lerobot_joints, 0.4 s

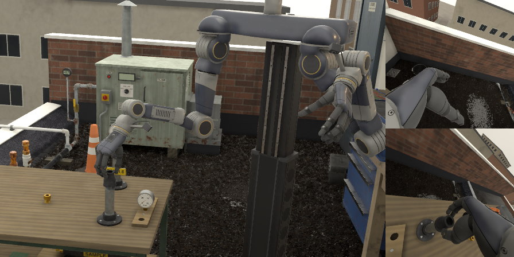R joints 23 11 -2 93 11 -68 -19, 499 -324 186, 0 -2 -100, 100 -6 0, 38, tips 15 20 124, 23 74 125, 6 73 125, -10 41 66, -21 40 59. L joints 86 47 -45 127 57 -96 78, 422 345 488, 50 -56 -66, -60 -78 20, 96, tips 15 12 123, 21 -106 124, 4 -106 125, -13 -107 122, -28 -104 102. Torso joints 830. Base. Camera 1568 770 803, -78 -55 -28, -59 81 5
{"right_j1.pos": 23.1, "right_j2.pos": 11.2, "right_j3.pos": -1.8, "right_j4.pos": 92.6, "right_j5.pos": 11.1, "right_j6.pos": -68.0, "right_j7.pos": -18.9, "right_grip.pos": 40, "right_thumb_x.pos": 15.1, "right_thumb_y.pos": 20.5, "right_thumb_z.pos": 124.3, "right_index_x.pos": 23.3, "right_index_y.pos": 73.5, "right_index_z.pos": 125.2, "right_middle_x.pos": 6.2, "right_middle_y.pos": 73.4, "right_middle_z.pos": 125.5, "right_ring_x.pos": -9.8, "right_ring_y.pos": 40.7, "right_ring_z.pos": 65.5, "right_little_x.pos": -21.1, "right_little_y.pos": 39.5, "right_little_z.pos": 59.0, "left_j1.pos": 86.4, "left_j2.pos": 47.3, "left_j3.pos": -45.3, "left_j4.pos": 127.0, "left_j5.pos": 57.3, "left_j6.pos": -95.9, "left_j7.pos": 78.3, "left_grip.pos": 100, "left_thumb_x.pos": 15.0, "left_thumb_y.pos": 12.0, "left_thumb_z.pos": 123.1, "left_index_x.pos": 21.1, "left_index_y.pos": -105.6, "left_index_z.pos": 124.2, "left_middle_x.pos": 4.0, "left_middle_y.pos": -106.2, "left_middle_z.pos": 125.3, "left_ring_x.pos": -12.6, "left_ring_y.pos": -106.9, "left_ring_z.pos": 121.5, "left_little_x.pos": -28.2, "left_little_y.pos": -104.4, "left_little_z.pos": 102.2, "t1.pos": 829.5, "forward.pos": 0.0, "left.pos": 0.0, "turn_left.pos": 0.0}

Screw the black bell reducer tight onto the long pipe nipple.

{"right_j1.pos": 34.2, "right_j2.pos": 24.9, "right_j3.pos": -5.4, "right_j4.pos": 75.6, "right_j5.pos": 37.3, "right_j6.pos": -87.6, "right_j7.pos": -70.6, "right_grip.pos": 39, "right_thumb_x.pos": 14.9, "right_thumb_y.pos": 20.6, "right_thumb_z.pos": 124.3, "right_index_x.pos": 23.2, "right_index_y.pos": 73.6, "right_index_z.pos": 125.1, "right_middle_x.pos": 6.2, "right_middle_y.pos": 73.4, "right_middle_z.pos": 125.4, "right_ring_x.pos": -9.9, "right_ring_y.pos": 40.7, "right_ring_z.pos": 65.5, "right_little_x.pos": -21.5, "right_little_y.pos": 39.5, "right_little_z.pos": 58.4, "left_j1.pos": 86.4, "left_j2.pos": 47.3, "left_j3.pos": -45.3, "left_j4.pos": 127.1, "left_j5.pos": 57.4, "left_j6.pos": -95.9, "left_j7.pos": 78.3, "left_grip.pos": 100, "left_thumb_x.pos": 15.0, "left_thumb_y.pos": 12.0, "left_thumb_z.pos": 123.1, "left_index_x.pos": 21.1, "left_index_y.pos": -105.6, "left_index_z.pos": 124.2, "left_middle_x.pos": 4.0, "left_middle_y.pos": -106.2, "left_middle_z.pos": 125.3, "left_ring_x.pos": -12.6, "left_ring_y.pos": -106.9, "left_ring_z.pos": 121.5, "left_little_x.pos": -28.2, "left_little_y.pos": -104.4, "left_little_z.pos": 102.2, "t1.pos": 829.6, "forward.pos": -0.1, "left.pos": 0.0, "turn_left.pos": 0.0}
